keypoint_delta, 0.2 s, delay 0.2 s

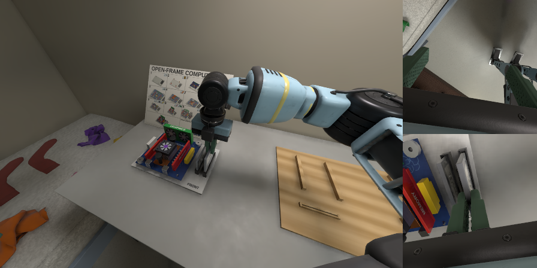R 31 341 311, 0 100 0, 92 0 -38, 6. L -491 344 55, 0 100 -1, 99 0 17, 110. Base. Camera 446, 0 66 75, 100 0 0

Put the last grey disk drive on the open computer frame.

R500508500505501498495501503 L500500500 B500500500
